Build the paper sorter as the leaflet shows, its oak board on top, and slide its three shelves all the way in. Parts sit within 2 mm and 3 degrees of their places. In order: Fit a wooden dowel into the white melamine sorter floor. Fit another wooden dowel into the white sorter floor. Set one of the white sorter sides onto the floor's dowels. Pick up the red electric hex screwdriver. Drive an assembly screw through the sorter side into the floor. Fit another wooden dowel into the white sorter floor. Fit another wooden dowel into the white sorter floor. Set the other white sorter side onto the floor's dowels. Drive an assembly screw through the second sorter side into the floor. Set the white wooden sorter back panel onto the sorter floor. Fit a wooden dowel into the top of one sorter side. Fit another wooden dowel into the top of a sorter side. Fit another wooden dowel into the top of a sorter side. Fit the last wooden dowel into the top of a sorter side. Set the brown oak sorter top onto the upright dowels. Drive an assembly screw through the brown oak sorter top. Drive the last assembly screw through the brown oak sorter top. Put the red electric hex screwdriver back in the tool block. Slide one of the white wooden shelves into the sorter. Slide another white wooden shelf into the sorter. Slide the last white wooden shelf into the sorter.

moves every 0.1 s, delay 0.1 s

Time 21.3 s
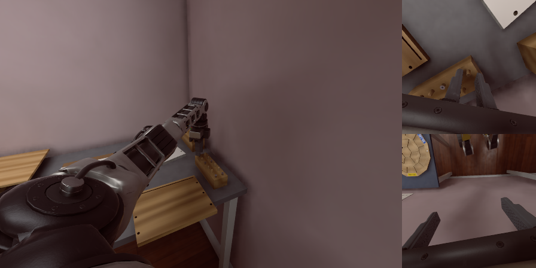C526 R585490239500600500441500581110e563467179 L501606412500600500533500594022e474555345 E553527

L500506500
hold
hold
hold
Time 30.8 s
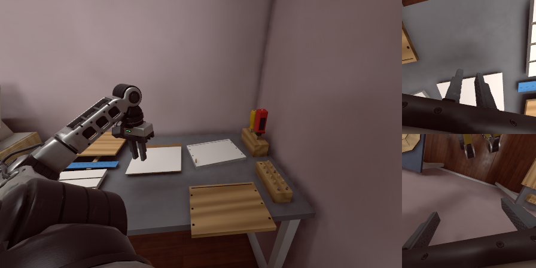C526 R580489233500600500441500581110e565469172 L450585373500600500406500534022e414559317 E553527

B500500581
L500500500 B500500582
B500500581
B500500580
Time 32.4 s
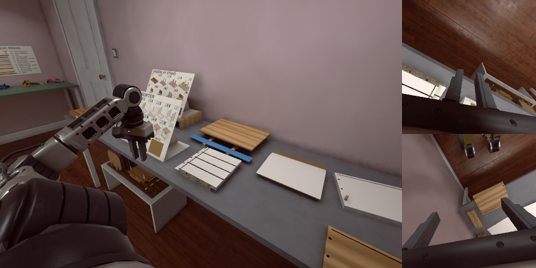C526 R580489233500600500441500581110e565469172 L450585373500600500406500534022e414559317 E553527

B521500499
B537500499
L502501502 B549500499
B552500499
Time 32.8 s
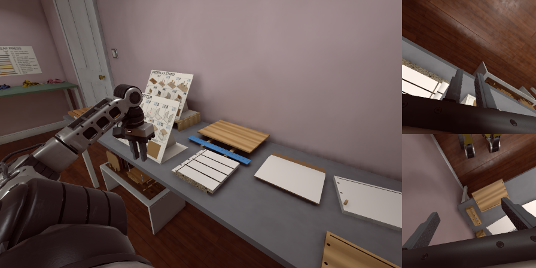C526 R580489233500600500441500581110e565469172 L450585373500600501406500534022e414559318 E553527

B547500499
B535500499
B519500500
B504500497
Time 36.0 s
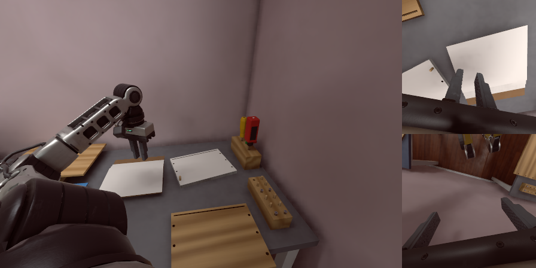C526 R580489233500600500441500581110e565469171 L451585374502600501405502532022e414559318 E553527

L523489512504489484500e501500501
L532489512504486479500
L539491509503484475500
L543493507501484474500
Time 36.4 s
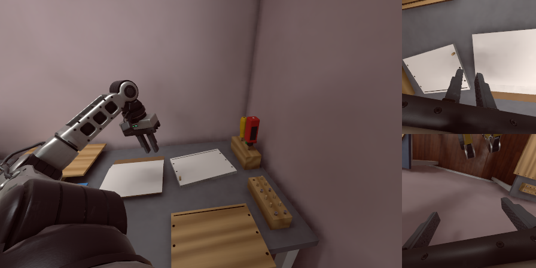C526 R580490233500600500441500581110e565469171 L462580379528596508405526516022e415559318 E553527

L546495505499485474500
L552498502496486474500
L559501499493488474500
L564503496489491478500
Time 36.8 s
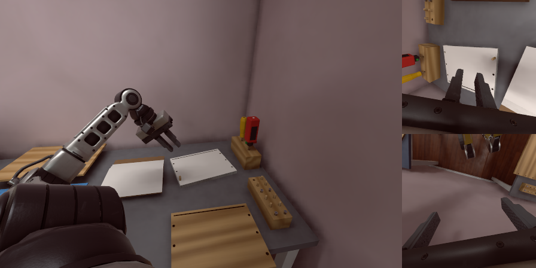C526 R580489233500600500441500581110e565469171 L484579380559579514420560494022e417567317 E553527

L566505494486495483500
L566507491484500489500
L563507489485503494500
L548506490489504499500
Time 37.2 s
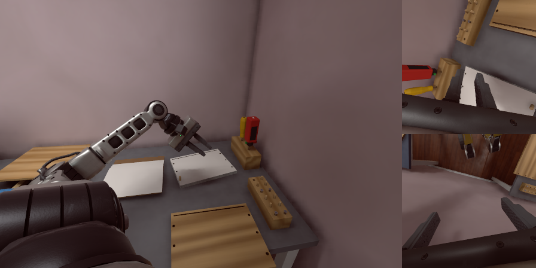C526 R580489233500600500441500581110e565469171 L512581377574567502435572475022e424567323 E553527

L532505492492504502500
L525504494494504503500
L524504494495504504500
L523504495496504504500
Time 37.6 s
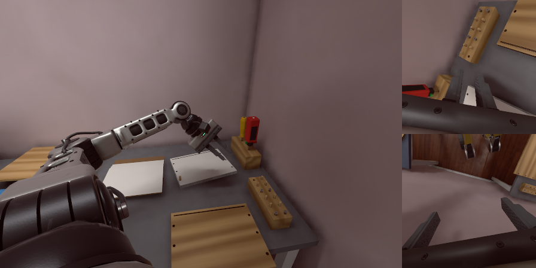C526 R580490233500600500441500581110e565469171 L526583373572569490432567471022e430557333 E553527

L523505494496504506500
L526506493496505508500
L527506493497505510500
L528505493497505510500
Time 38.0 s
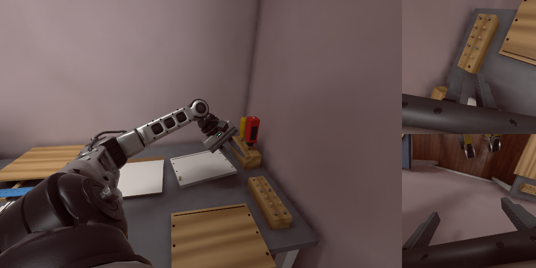C526 R580489233500600500441500581110e565469171 L537585370564575481424558472022e443559339 E553527

L533508492498506514500
L540513492501507522500
L541516496506506527500
L535517502511504528500
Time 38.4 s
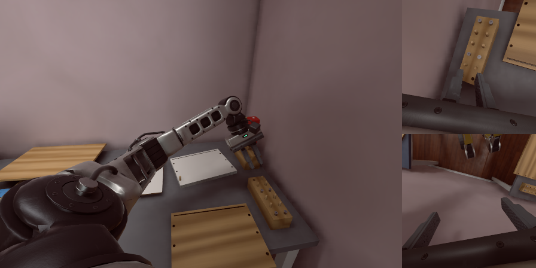C526 R580489233500600500441500581110e565469171 L552590367540588475409535479022e467562343 E553527

L522519508514502525500
L509520514515500521500
L500517515513499515500
L497511512509499509500
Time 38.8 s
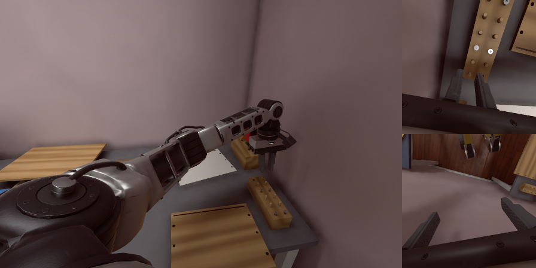C526 R580490233500600500441500581110e565469171 L560598371506600493401505485022e493556341 E553527

L497506507505500505500
hold
L500501500501500500500
hold
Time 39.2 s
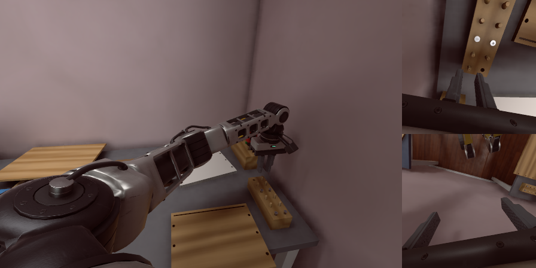C526 R580490233500600500441500581110e565469171 L559600373500600500401499485022e496555340 E553527

hold
L500504500
L500509499
L499514499
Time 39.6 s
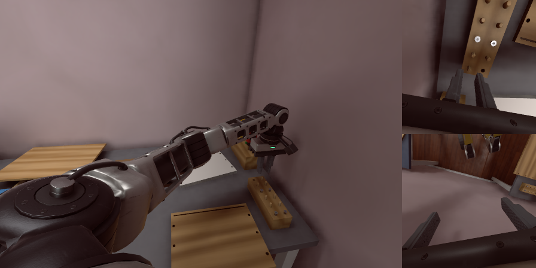C526 R580490233500600500441500581110e565469171 L559601373500600500401500485022e496556340 E553527

L500517500
L500517500
L500513500
L500508500
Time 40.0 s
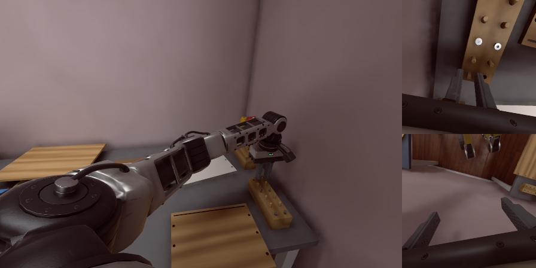C526 R580490233500600500441500581110e565469171 L559608373500600500401500485022e496559339 E553527

hold
hold
L499500500500500500478
hold
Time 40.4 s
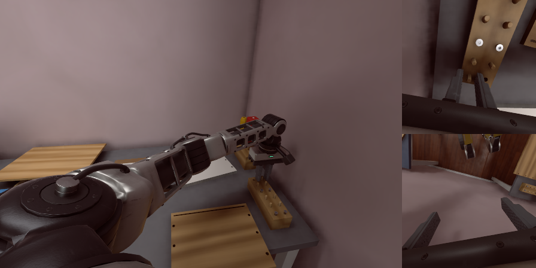C526 R580490233500600500441500581110e565469171 L559609373500600500401500485022e496560339 E553527

hold
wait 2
L500498500
L500494500
L500486500
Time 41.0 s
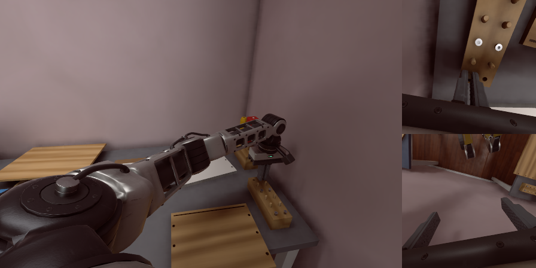C526 R580490233500600500441500581110e565469171 L559609373500600500401500485006e495560339 E553527

L500478501500501500500
L493475503500503500500
L483476506500505500500e484489509
L469481512499508500500
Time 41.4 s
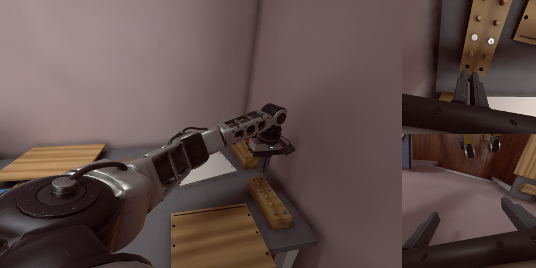C526 R580490233500600500441500581110e565469171 L557599374500600501401500488006e494557341 E553527

L456487517499511500500
L447493520499513500500
L443496521500513500500
L442498522500513500500
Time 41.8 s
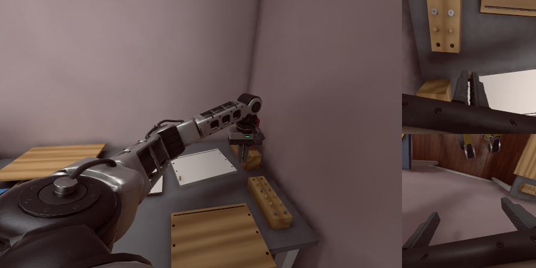C526 R580489233500600500441500581110e565469172 L537594382500600500400500505006e479554345 E553527

L443500522500514500500
L443502522500514500500
L442504522500514501500
L442505522500514501500
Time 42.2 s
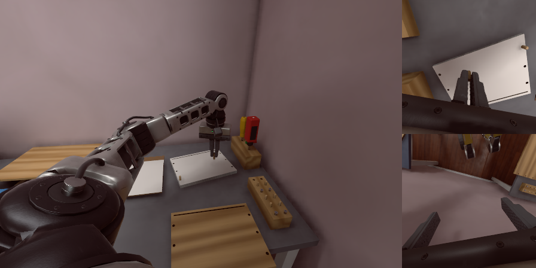C526 R580489233500600500441500581110e565469172 L512594392501600500403500525006e460552346 E553527

L443507522500514500500
L443509521500513500500
L443512521500513500500
L449516519500513500500
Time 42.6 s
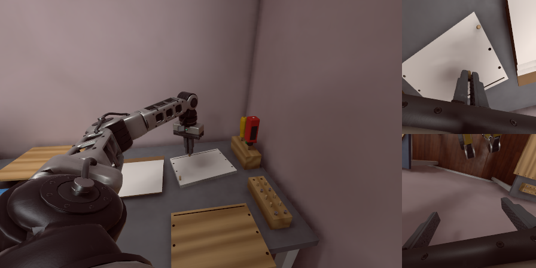C526 R580489233500600500441500581110e565469172 L488598401500600500410500544006e447548343 E553527

L458519516500512500500
L471518511500509501500
L485515506500506501500
L495510502
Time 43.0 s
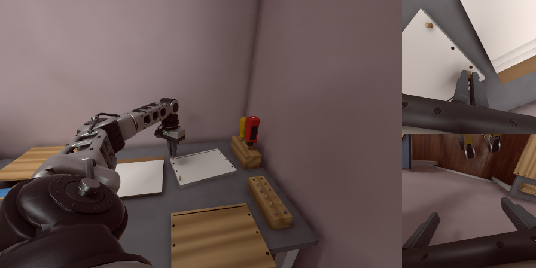C526 R580489233500600500441500581110e565469171 L472605407500600499418501557006e443548342 E553527

L499504500501501500500
L500501500
hold
hold
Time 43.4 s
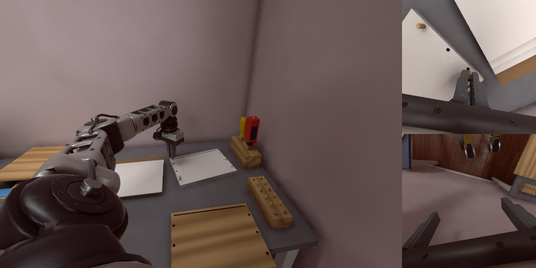C526 R580489233500600500441500581110e565469172 L471607408500600500419500559006e442548342 E553527

L501501500e501498501
L501504501e503499502
L501508501e503503501
L503512502e505505501
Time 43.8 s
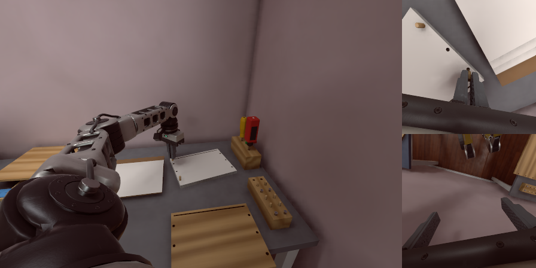C526 R580489233500600500441500581110e565469171 L471609408500600500419500559006e443548342 E553527

L502513502e505504501
L501511501
L500509500
L500509500
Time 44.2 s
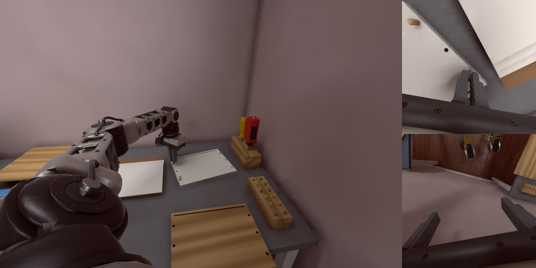C526 R580490233500600500441500581110e565469171 L472614409500600500419500559006e445550342 E553527

L500510500
L500513500
L500513500
L500513500
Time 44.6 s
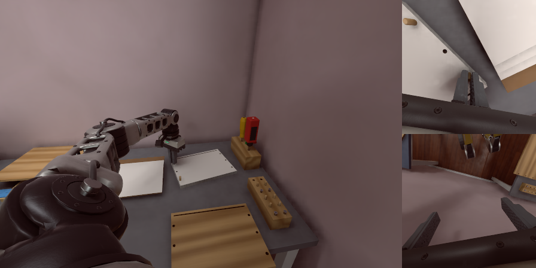C526 R580490233500600500441500581110e565470172 L472616409500600500419500558006e445551343 E553527

L500513500
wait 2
E503500
E521503
E551507
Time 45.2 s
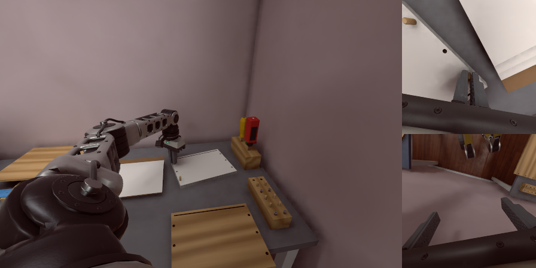C526 R580490233500600500441500581110e565470172 L472616409501600501419500559006e446551343 E553527

E579511
E592513
E582512
L500513500499501501500 E554508
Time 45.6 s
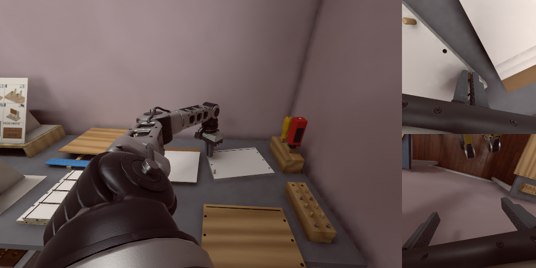C528 R579489211500600500465500594110e548469157 L522615411501600501438500578006e479550354 E569529

hold
hold
hold
hold
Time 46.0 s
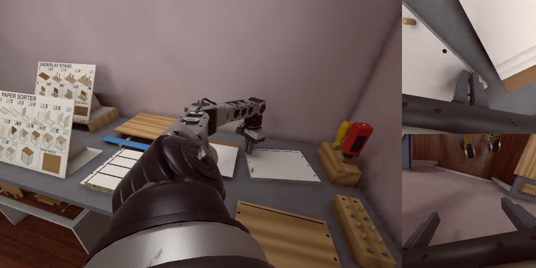C529 R574488197500600500483500599110e534468149 L556614404501600500453500589006e503550356 E579531

hold
hold
L500502501500500500500
hold
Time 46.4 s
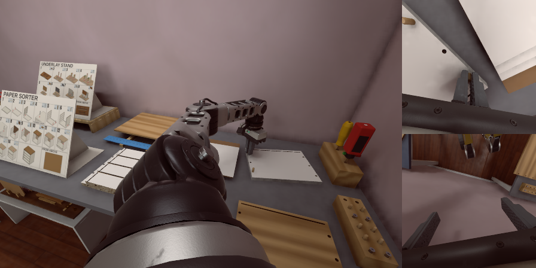C529 R574488197500600500483500599110e534468149 L556615403501600500454500589006e503550355 E580531

hold
hold
L500500500
hold
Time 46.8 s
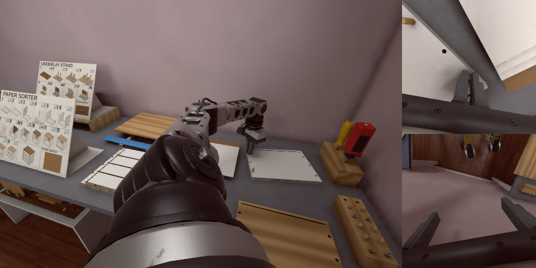C530 R574488197500600500483500599110e534468149 L556615403501600500454500589006e503550355 E580531

hold
hold
L500500500500500500540
L500500500500500500540
L500500500500500500540
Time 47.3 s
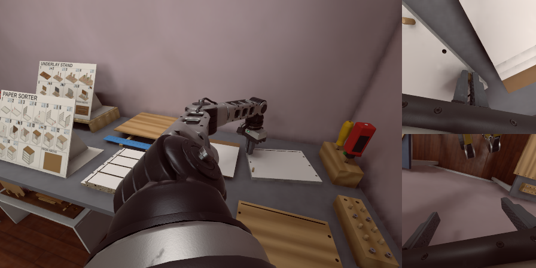C530 R574488197500600500483500599110e534468149 L556615403501600500454500589015e502550355 E580531

L500500500500500500535
hold
hold
hold
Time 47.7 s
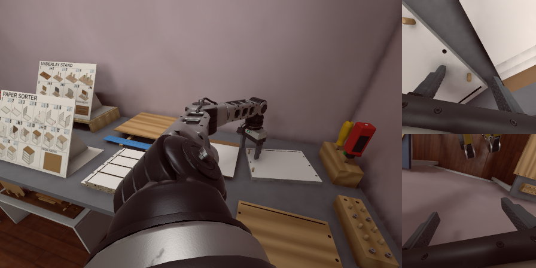C530 R574488197500600500483500599110e534468149 L556615403501600500454500589080e502550355 E580531

R499501500500501500500
R497501501500503500500 L499499499
R494509507499509500500e500501499 L499490499
R491521516499515501500e505503498 L500477500
R489531523499520501500e509504497 L501473500
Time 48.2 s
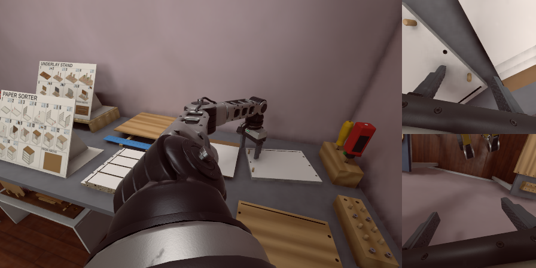C530 R573489198500600500490500599110e533468148 L556613403501600500454500589080e502549355 E579531

R487538526499525501500e512505497 L500479500
R486540524500528500500e514507495 L499489500
R487537520502528500500e515509493
R490533515504528499500e516511491
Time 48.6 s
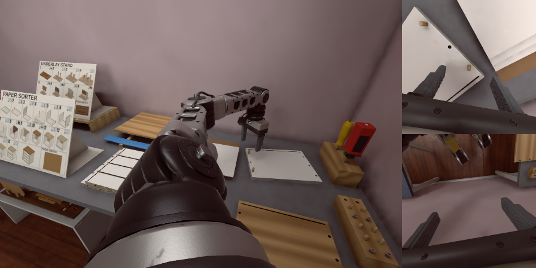C530 R568505208499600498525502597110e538470147 L556604403501600500454500589080e500546356 E580531

R493529510504528498500e516513489 L501500500
R496525506505528498500e516514488
R499522504506529498500e516515486
R502519502507528498500e515517485
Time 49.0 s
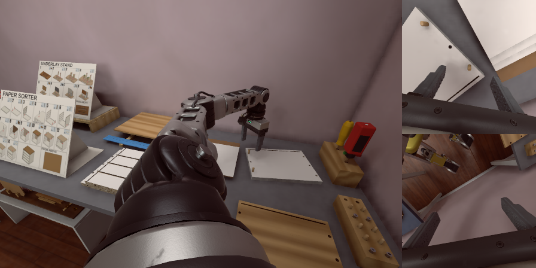C530 R565518213502600504562496579110e545475143 L556604403501600500454500589080e501546356 E580531

R504517501508528498500e511516485
R505515499509528499500e507515484
R506514498509527499500e501511484
R508513497510527499500
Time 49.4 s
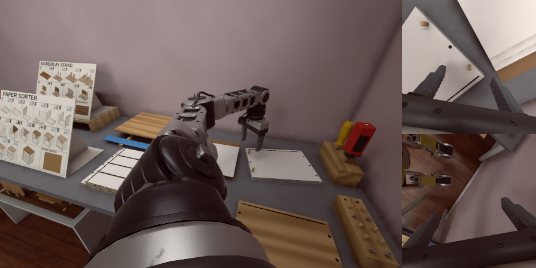C530 R566525214508599513588486545110e549482136 L556604403501600500454500589080e501546356 E580531

R509511497511527499500e497511483
R510510496511526499500e499514483
R510510496512526500500
R510510496513526501500e497516482
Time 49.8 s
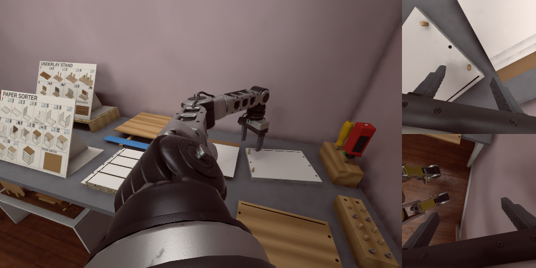C530 R570531213518596523598481505110e548487129 L556604403501600500454500589080e501546356 E580531

R510508495514525501500e498518481
R511509494514524501500
R511508494515524502500
R509508494515522503500
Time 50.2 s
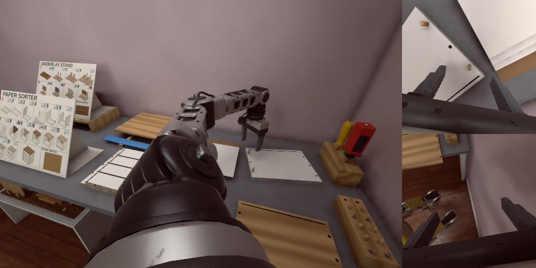C530 R574535210527590534592485465110e547494121 L556604403501600500454500589080e501546356 E579531

R507507495513519502500
R505505496510514502500e497515490
R504503497506509501500e501513493
R502502498503504501500
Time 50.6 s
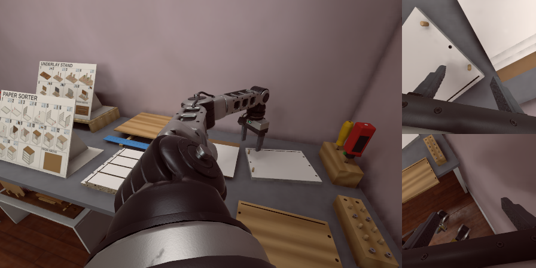C530 R577537208535583542579498439110e544501115 L556604403501600500454500589080e501546356 E580531

hold
hold
hold
hold
Le502509499
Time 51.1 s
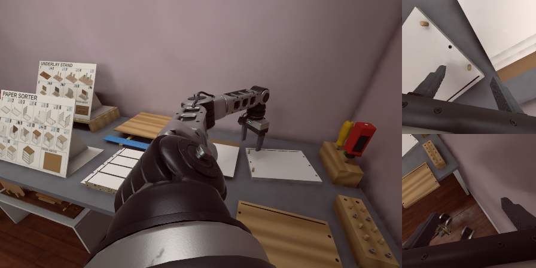C530 R578538208536583543577500436110e544503114 L556604403501600500454500589080e501546356 E580531

hold
Le503512498
Le504512498
Le504513497
